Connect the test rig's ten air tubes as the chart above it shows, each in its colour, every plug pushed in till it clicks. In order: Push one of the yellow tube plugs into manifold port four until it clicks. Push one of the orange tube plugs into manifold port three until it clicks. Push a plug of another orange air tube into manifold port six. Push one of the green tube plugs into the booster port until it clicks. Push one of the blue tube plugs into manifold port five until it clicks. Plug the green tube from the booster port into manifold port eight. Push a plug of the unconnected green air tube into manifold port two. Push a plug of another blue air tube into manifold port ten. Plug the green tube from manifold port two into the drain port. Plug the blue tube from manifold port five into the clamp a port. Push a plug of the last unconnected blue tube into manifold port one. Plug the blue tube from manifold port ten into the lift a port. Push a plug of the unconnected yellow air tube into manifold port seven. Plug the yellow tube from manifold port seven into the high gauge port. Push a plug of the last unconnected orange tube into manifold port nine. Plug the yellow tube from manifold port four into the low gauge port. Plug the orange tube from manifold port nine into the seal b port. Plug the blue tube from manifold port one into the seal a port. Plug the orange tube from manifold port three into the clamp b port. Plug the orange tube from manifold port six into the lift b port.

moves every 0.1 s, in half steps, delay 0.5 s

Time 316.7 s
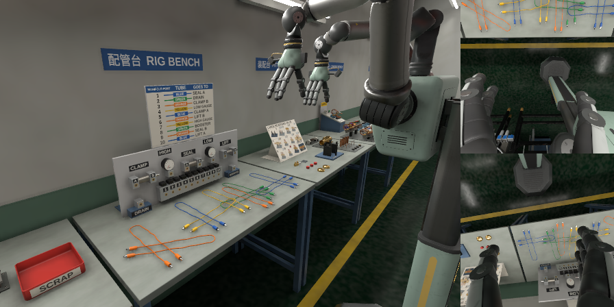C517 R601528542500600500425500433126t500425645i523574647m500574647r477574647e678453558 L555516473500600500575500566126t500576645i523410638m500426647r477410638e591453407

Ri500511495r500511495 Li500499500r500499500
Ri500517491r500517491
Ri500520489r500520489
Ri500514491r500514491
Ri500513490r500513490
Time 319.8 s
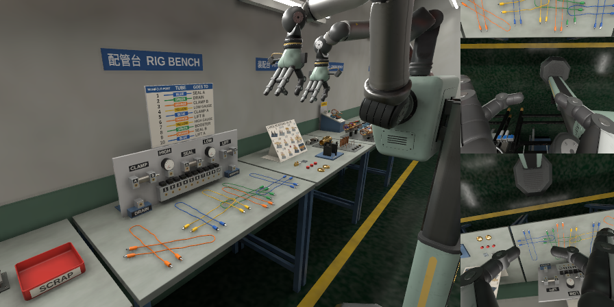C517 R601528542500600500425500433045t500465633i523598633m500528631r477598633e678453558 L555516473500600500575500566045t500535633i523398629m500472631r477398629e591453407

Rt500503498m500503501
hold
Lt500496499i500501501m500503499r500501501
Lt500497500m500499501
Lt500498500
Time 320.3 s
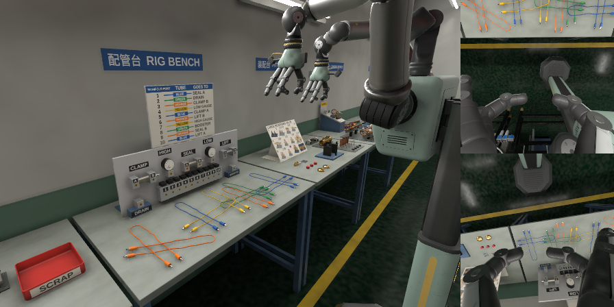C517 R601528542500600500425500433036t500469631i523599632m500523629r477599632e678453558 L555516473500600500575500566038t500533631i523399630m500477630r477399630e591453407

Lm500498501
hold
hold
hold
R504498500
R506498500 L507496499
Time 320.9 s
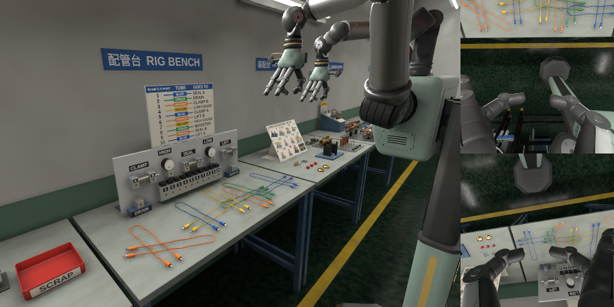C517 R601528542500600500425500433036t500472629i523602630m500525630r477602630e678453558 L555516473500600500575500566036t500528629i523398629m500474631r477398629e591453407

hold
R507498499
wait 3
B503503500
B510508501
L502500501 B518513503
B525519504
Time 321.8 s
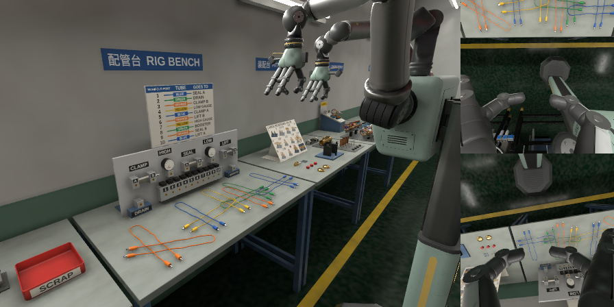C517 R602528541499600500425500433036t500472629i523602630m500526630r477602630e678453559 L555516473500600500575500566036t500528629i523398630m500474631r477398630e592452407

R490502503 B531525505
B538530505
B543533506
B547537507
B550540508
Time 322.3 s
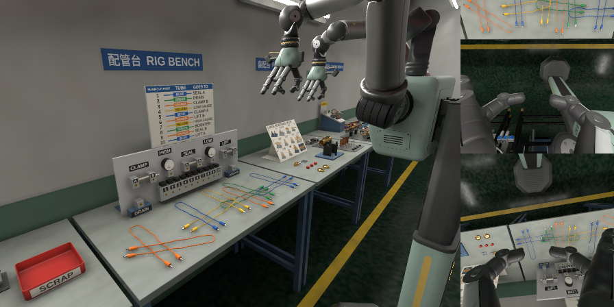C517 R596528542499600500426499433036t500472629i523602630m500526630r477602630e673453560 L550515473499600500574500567036t500528629i523398630m500474631r477398630e587452408

B552542508
B555543508
B555543508
B553542508
B551541508
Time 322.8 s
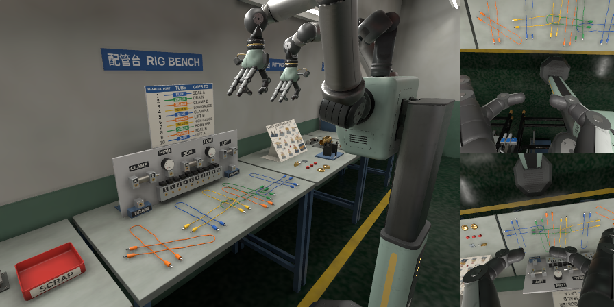C517 R565528546499600500427500431036t500472629i523602630m500526630r477602630e644453564 L521516476500600500573500568036t500528629i523398630m500474631r477398630e562452410

B549538507
B545535507
B540532506
B534527505
B528522504
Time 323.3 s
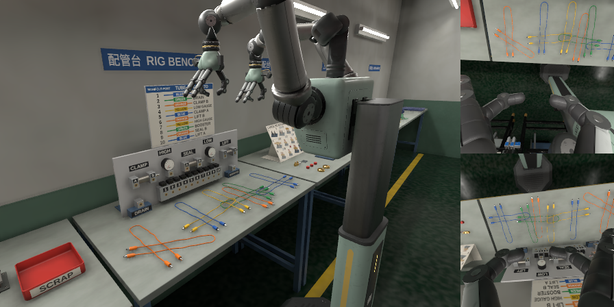C517 R526528548500600500429500429036t500472629i523602630m500526630r477602630e605453569 L483516477500600500571500571036t500528629i523398630m500474631r477398630e527453413

B521516503
B514511502
B506505501
hold
hold
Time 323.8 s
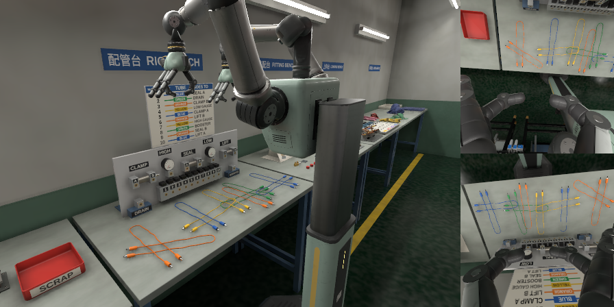C517 R496528549500600500431500428036t500472629i523602630m500526630r477602630e574453573 L455516477500600500569500572036t500528629i523398630m500474631r477398630e500453414

hold
hold
hold
hold
hold
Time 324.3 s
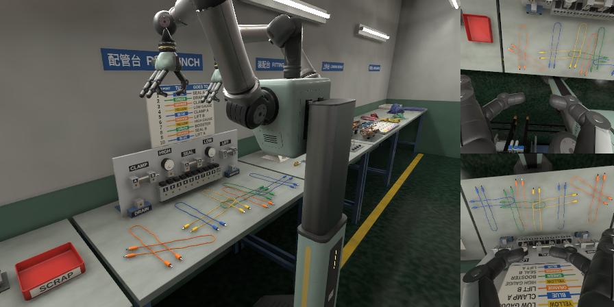C517 R491528550499600500431500427036t500472629i523602630m500526630r477602630e566453574 L450516477500600500569500573036t500528629i523398630m500474631r477398630e492453414

hold
hold
L503498499
R502500501 L496502494502496501500
L487504488501492503500
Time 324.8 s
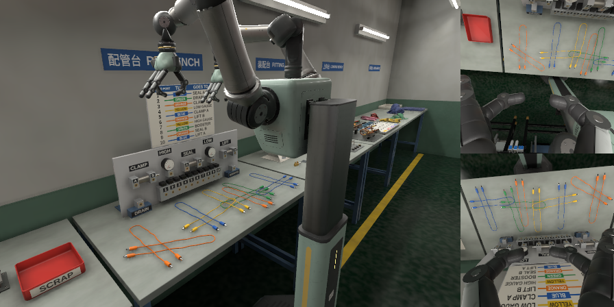C517 R490528550500600500431500427036t500472629i523602630m500526630r477602630e565453573 L449516477500600500569500573036t500528629i523398630m500474631r477398630e492452414

L479508478503490503500
L473510470505486504500
L467514463504480506500
L461520456503476508500e494520472
L456528448505474509500e495526465
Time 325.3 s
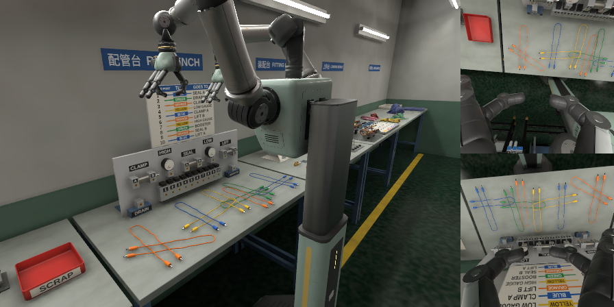C517 R490528550499600500431500427036t500472629i523602630m500526630r477602630e565453573 L449516476500600501567500574036t500528629i523398630m500474631r477398630e492453414

L454536443506472507500e490534459
L449544439506468507500e487540458
L449554434504466506500
L450566430504464506500
L454574432502464505500
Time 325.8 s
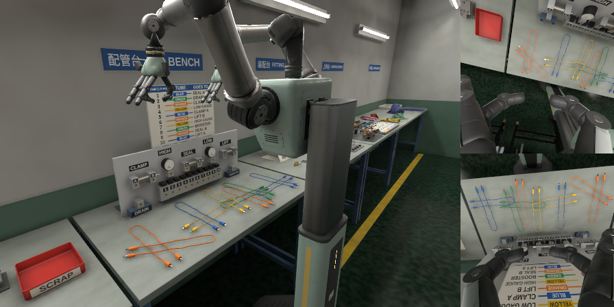C517 R490528550499600500431500427036t500472629i523602630m500526630r477602630e565453573 L439521467495600504553499584036t500528629i523398630m500474631r477398630e490458407

L458586433500462504500
L463598438500462504500e473570461
L468606446499466504500e467578463
L474616453497468503500e464578471
L481620462495468502500e463576479
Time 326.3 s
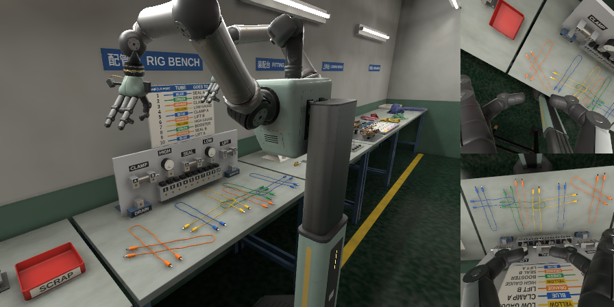C517 R490528550499600500431500427036t500472629i523602630m500526630r477602630e565453573 L424536449488599507525496597036t500528629i523398630m500474631r477398630e487469395

L487622473493470501500e458580487
L493624484490474503500e455584493
L498620495490478504500e458580498
L500616504489482506500e457574506
L504610512488486508500e455570514
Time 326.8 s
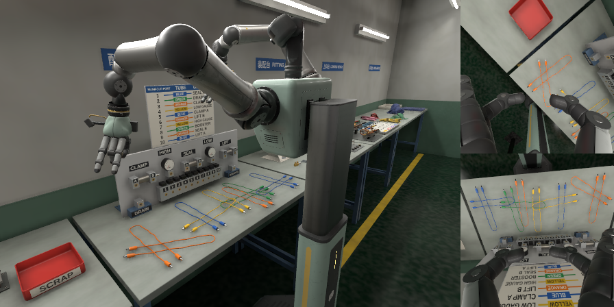C517 R490528550499600500431500427036t500472629i523602630m500526630r477602630e565453573 L413565434485599503493496600036t500528629i523398630m500474631r477398630e479488385

L505602519485490509500e453568520
L507592525485492511500e449564529
L506578528486496514500e453554531
L504570532487498516500e457546537
L502558533489500517500e458540541
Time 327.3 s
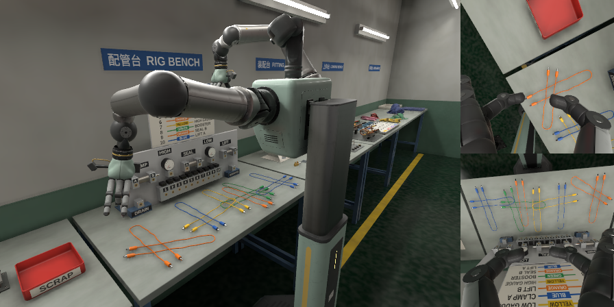C517 R490528550499600500431500427036t500472629i523602630m500526630r477602630e565453574 L410598431483598492471503596036t500528629i523398630m500474631r477398630e468509383

L503546531489504517500
L498538532490506520500
L496528531491506522500e466528542
L494520530492508520500e465514544
L491512529494510521500e469506544
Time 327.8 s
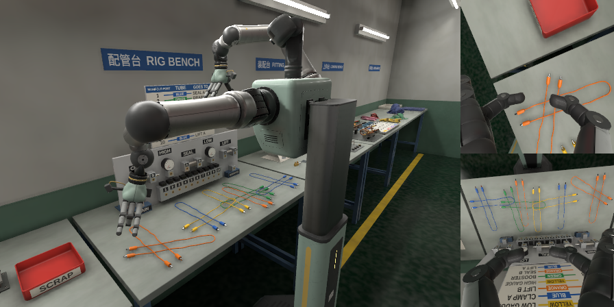C517 R490528550499600500431500427036t500472629i523602630m500526630r477602630e565453574 L410621438473594479466511593036t500528629i523398630m500474631r477398630e456525391

L490506524494508521500
L494504521495508517500
L494502519496508516500e481504527
L494500515497506514500e482500527
L494496515497506512500e486500524
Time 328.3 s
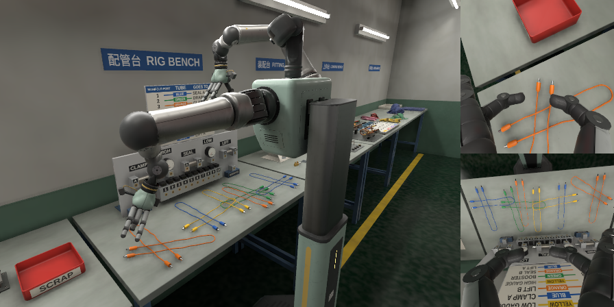C517 R490528550499600500431500427036t500472629i523602630m500526630r477602630e565453574 L408630446456586473469513594036t500528629i523398630m500474631r477398630e447532402

L497496512498506510500e490500520
R504498500 L499494508499504508500
hold
hold
hold
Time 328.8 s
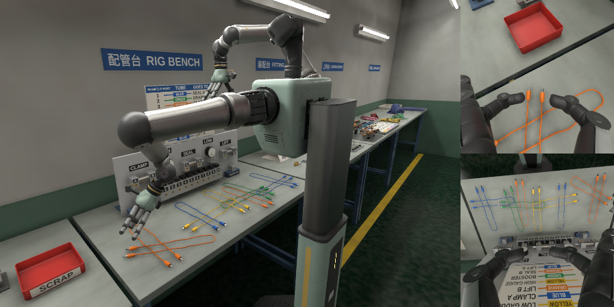C517 R490528550499600500431500427036t500472629i523602630m500526630r477602630e565453573 L405631452442577473473513595036t500528629i523398630m500474631r477398630e441534411

hold
hold
hold
L502498501
hold
hold
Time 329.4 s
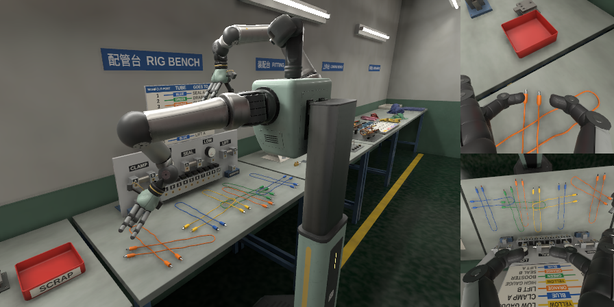C517 R490528550499600500431500427036t500472629i523602630m500526630r477602630e565453573 L404630453438574474475512596036t500528629i523398630m500474631r477398630e440534414

L504496501
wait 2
R508518497496500499500 L502508501
R514540493491500494500 L502522501
R522570489487502490500 L502546501
R527596487483502489500 L504566501
R531614482479502487500e467568571 L504560501
R534624479476502484500e464576568 L504542500
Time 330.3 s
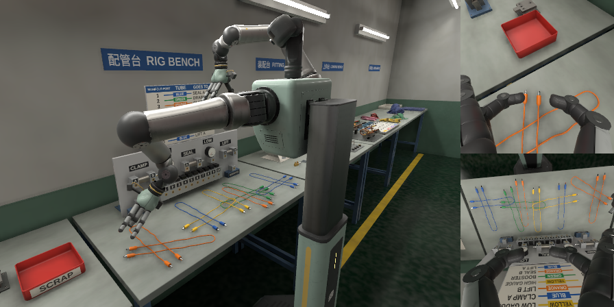C517 R490528549500600500431500427036t500472629i523602630m500526630r477602630e565453573 L404631453438574474475512596036t500528629i523398630m500474631r477398630e440534414

R538626476476502484500e462584562 L504520500
R538626476476502486500e462592556
R537626478477502487500
R535626477478502485500
R534626479478502485500
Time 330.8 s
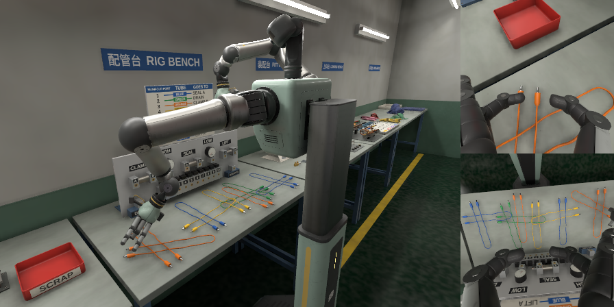C517 R496553545510598485430496429036t500472629i523602630m500526630r477602630e559465588 L404644454438574474475513596036t500528629i523398630m500474631r477398630e438538418

R532626480479502487500e469600522
R532626480481502488500e470600511
R532626480481502488500e472602506
R532630480481502488500
R528630483483502489500
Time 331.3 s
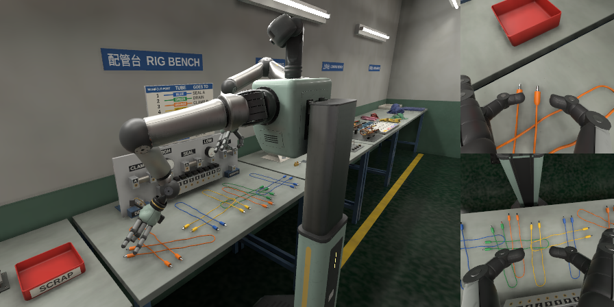C517 R505588539524590464428492431036t500472629i523602630m500526630r477602630e549490602 L404646453438574474475512596036t500528629i523398630m500474631r477398630e438539419

R523620486487502490500
R520606489490502494500
R516582491e486560481
R510554496
R505526498
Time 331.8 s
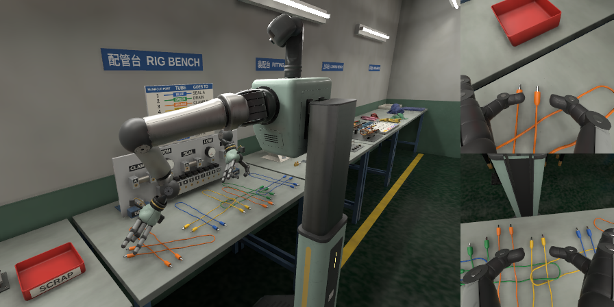C517 R512623533534578448426489434036t500472629i523602630m500526630r477602630e541518606 L404646453438574474475512596036t500528629i523398630m500474631r477398630e438539419

hold
hold
hold
hold
R502498501
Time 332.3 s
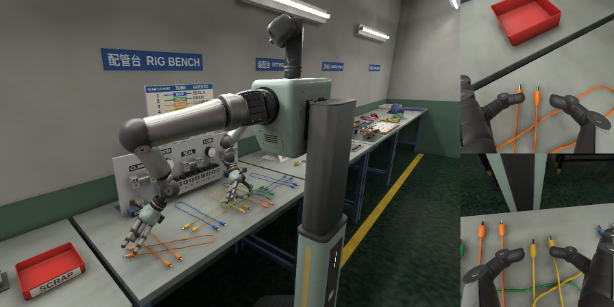C517 R516646531537573443425488435036t500472629i523602630m500526630r477602630e538539602 L404646453438574474475512596036t500528629i523398630m500474631r477398630e438539419

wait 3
R504508500500502500500t500502500m500499500
R504520500500504500500t500505500m500495500
R504530501
R504536501500502500500t500504500m500495500e505540493
R504536500t500503500m500496500
R504530500
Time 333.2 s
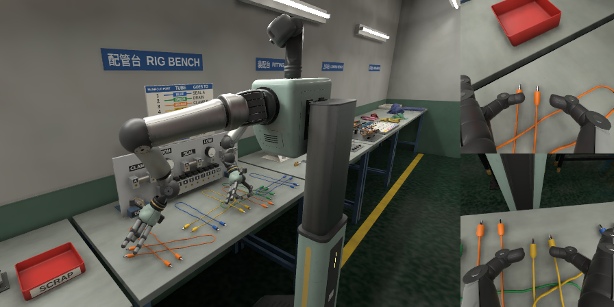C517 R516646531537574443425488436036t500472629i523602630m500526630r477602630e538539602 L404646453438574474475512596036t500528629i523398630m500474631r477398630e438539419

R503516499t500503500
Rt500500499i500501499m500498499r500501499
Rt500504498i500499501m500492497r500499501
Rt500501500i500501499m500500501r500501499
Rt500503499i500501499m500497499r500500499
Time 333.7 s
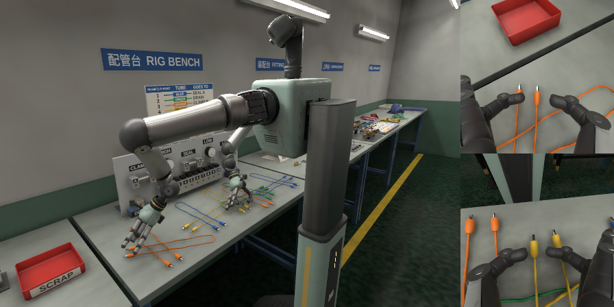C517 R516655531536573442423488437025t500477629i523602630m500520630r477602630e539547600 L404646453438574474475512596036t500528629i523398630m500474631r477398630e438539419

Rt500500501m500504502r500502498
Rt500500501i500502498
hold
R502498501r500504496
Rr500503497
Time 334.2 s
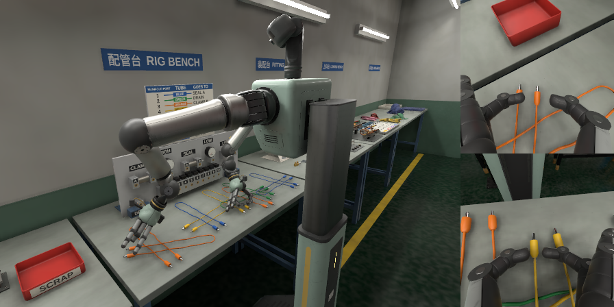C517 R516657531536574442423488437018t500479628i523601631m500515629r477601631e538548600 L404646453438574474475512596036t500528629i523398630m500474631r477398630e438539419

hold
Rr500503497
R503502499
R503506499
R503508499
R502508501
R504510501
R504510500
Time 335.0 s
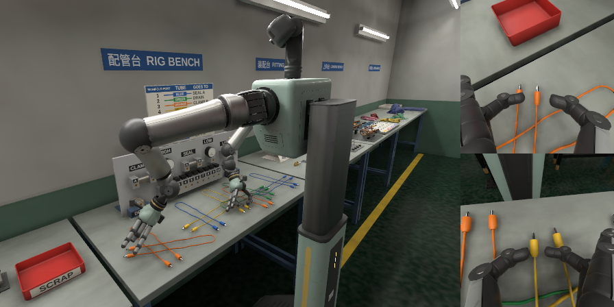C517 R516656531536574442423488437021t500479629i523601631m500518631r477600631e538548600 L404646453438574474475512596036t500528629i523398630m500474631r477398630e438539419

R503508499r500502498
R503498499r500502498
Rt500500501
Rr500504496
Rr500502498
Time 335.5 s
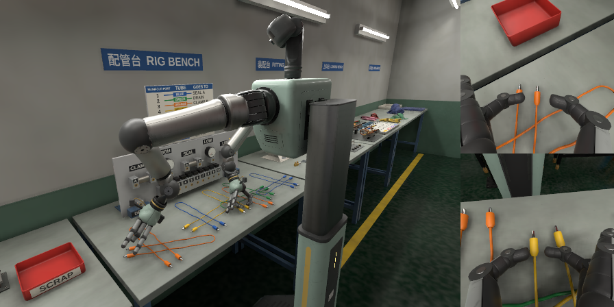C517 R516659531536574442423488437021t500479629i523601631m500518631r477600631e538550599 L404646453438574474475512596036t500528629i523398630m500474631r477398630e438539419

Rr500503498
Rr500503497
Rt500503500i500502498m500497500
Rt500505500m500495500r500501499
R502500501499500502500m500495500
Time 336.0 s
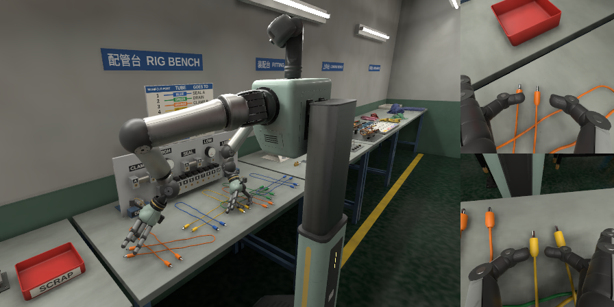C517 R516659531536574442423488437021t500480629i523601631m500518631r477600631e538550599 L404646453438574474475512596036t500528629i523398630m500474631r477398630e438539419

Rt500504500m500495500
R503500499t500503500m500495500
R503502499t500503500m500495500
Rt500500499m500497498
Rt500506496i500499500m500488492r500496503
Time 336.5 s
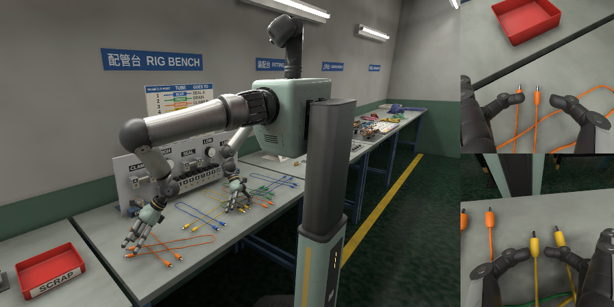C517 R516659531536574442423488437017t500481629i523601631m500516631r477603629e538550599 L404646453438574474475512596036t500528629i523398630m500474631r477398630e438539419

Rt500512492i500497503m500479485r500494505
Rt500515490i500494505m500476482r500494505
Ri500494504r500494505
R504502501t500516490i500494504m500475482r500494505
Ri500495503r500494505
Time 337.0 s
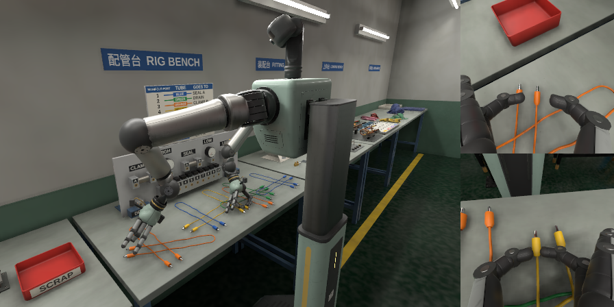C517 R516659531535574442423487437009t500485629i523600631m500512631r477602629e538550599 L404646453438574474475512596036t500528629i523398630m500474631r477398630e438539419

Ri500493504r500494505
hold
Ri500493504m500475481r500493505
Ri500493504r500491506
Ri500511493r500506494
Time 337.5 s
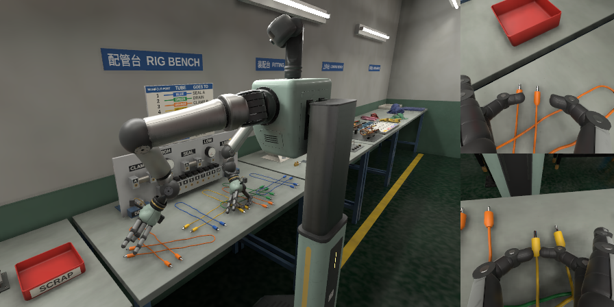C517 R516659531535574442423487437008t500485628i523592638m500511630r477599633e538550599 L404646453438574474475512596036t500528629i523398630m500474631r477398630e438539419

Ri500516489
Rr500503497
Rt500516489i500512491r500497503
Ri500507494
hold
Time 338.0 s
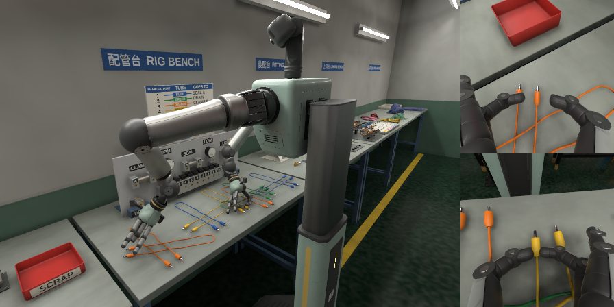C517 R516659531534574442423486437008t500485629i523584643m500511631r477597634e539550599 L404646453438574474475512596036t500528629i523398630m500474631r477398630e438539419

Rr500499501
hold
hold
hold
R501480503500496504500
